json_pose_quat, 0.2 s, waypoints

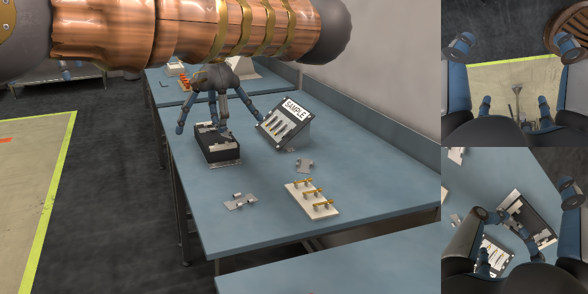R 702 -1 120, -5 -6 -100, 61 79 -7, 35, tips 0 -28 178, 116 0 177, 0 27 178, -127 0 172. L 503 524 257, 0 0 -100, 0 -100 0, 195, tips 0 110 179, 110 0 179, 0 -110 179, -110 0 179. Base. Camera -27 -573 521, 70 55 -46, 60 -80 -4
{"right": {"position": [0.702, -0.001, 0.120], "rotation": [0.013, -0.320, -0.947, 0.034], "gripper": 0.035, "thumb": [0.000, -0.028, 0.178], "index": [0.116, 0.000, 0.177], "middle": [0.000, 0.027, 0.178], "ring": [-0.127, 0.000, 0.172]}, "left": {"position": [0.503, 0.524, 0.257], "rotation": [0.001, -1.000, 0.000, 0.001], "gripper": 0.195, "thumb": [0.000, 0.110, 0.179], "index": [0.110, 0.000, 0.179], "middle": [0.000, -0.110, 0.179], "ring": [-0.110, 0.000, 0.179]}, "base": [0.000, 0.000, 0.000]}

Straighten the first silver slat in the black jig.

{"right": {"position": [0.717, 0.017, 0.120], "rotation": [0.003, -0.480, -0.876, 0.040], "gripper": 0.021, "thumb": [0.000, -0.007, 0.167], "middle": [0.000, -0.003, 0.161], "ring": [-0.129, 0.000, 0.172]}, "left": {"rotation": [0.000, -1.000, 0.000, 0.001]}}
